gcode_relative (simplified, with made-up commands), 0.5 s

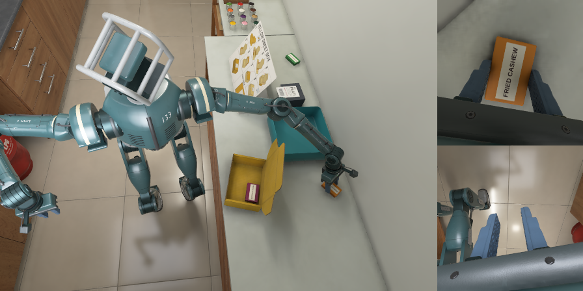R 247 -436 143, -1 0 -100, 1 -100 0, 30. L 485 712 21, 38 16 -91, 37 -93 0, 51. Base. Camera 684 3 1142, -44 22 -87, 35 94 6

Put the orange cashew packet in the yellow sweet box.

T2 G91 G1 X-10.2 Y-24.6 Z85.0 A-0.2 B0.4 C-1.5 S47.5
